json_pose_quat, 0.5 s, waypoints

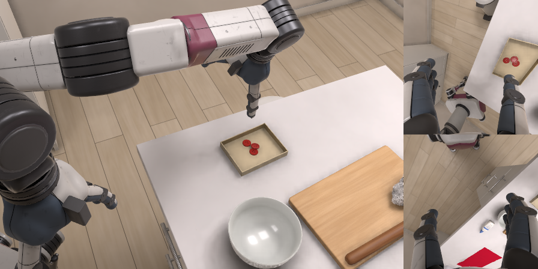R 512 57 292, 0 0 -100, 0 100 0, 126, tips 0 -75 145, 23 74 147, 0 74 147, -23 74 147. L 581 550 157, -35 20 -91, 79 -46 -41, 126, tips 0 76 145, 23 -74 147, 0 -74 146, -23 -74 147. Camera 753 -86 793, -22 58 -78, 93 37 1
{"right": {"position": [0.512, 0.057, 0.292], "rotation": [0.000, 0.000, -1.000, 0.000], "gripper": 0.126, "thumb": [0.000, -0.075, 0.145], "index": [0.023, 0.074, 0.147], "middle": [0.000, 0.074, 0.147], "ring": [-0.023, 0.074, 0.147]}, "left": {"position": [0.581, 0.550, 0.157], "rotation": [0.180, -0.847, -0.489, 0.103], "gripper": 0.126, "thumb": [0.000, 0.076, 0.145], "index": [0.023, -0.074, 0.147], "middle": [0.000, -0.074, 0.146], "ring": [-0.023, -0.074, 0.147]}}

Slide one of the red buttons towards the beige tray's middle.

{"left": {"position": [0.581, 0.550, 0.160], "rotation": [0.180, -0.847, -0.489, 0.104], "thumb": [0.000, 0.075, 0.145], "index": [0.023, -0.073, 0.147], "ring": [-0.023, -0.073, 0.147]}}
